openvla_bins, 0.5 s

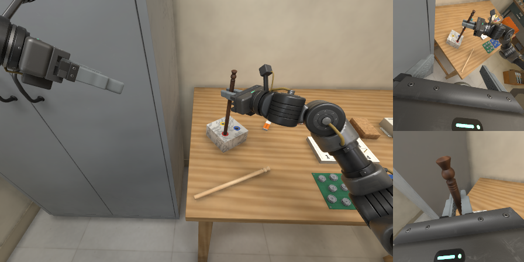R 101 -126 613, -57 -35 74, 81 -40 43, 13. L -182 -100 367, 65 17 74, 66 37 -66, 110. Camera 562, 0 -73 -68

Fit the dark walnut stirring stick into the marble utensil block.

155 85 112 128 128 128 1 128 128 128 128 128 128 255
